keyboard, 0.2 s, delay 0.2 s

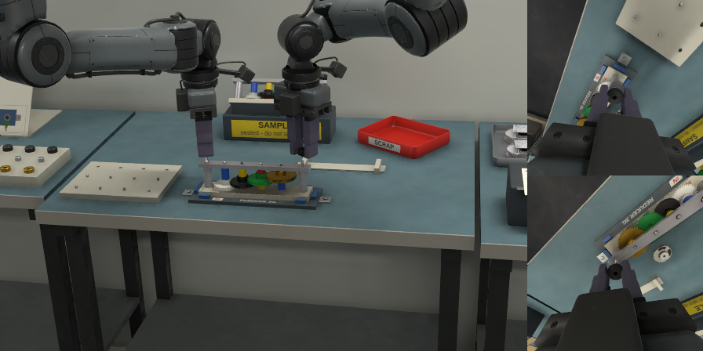R 48 589 1502, 0 100 0, -76 0 65, 23. L -136 593 1541, 0 100 0, -12 0 99, 25. Base. Camera 693, -2 39 92, 100 4 0

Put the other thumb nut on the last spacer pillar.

R> f1 x9 L> x10
